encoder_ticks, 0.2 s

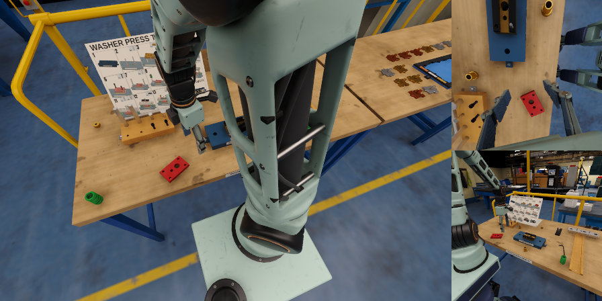R joints -51 10 -38 130 9 42 80, 365 90 113, 1 0 -100, -96 -29 -1, 84. Torso joints 382. Base. Camera -15 112 624, 50 -18 -85, -34 -94 0
1472,2159,1618,3526,2146,2527,2955,84,382,0,0,2048

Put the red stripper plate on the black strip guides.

1414,2177,1652,3519,2163,2520,2968,84,382,0,0,2048
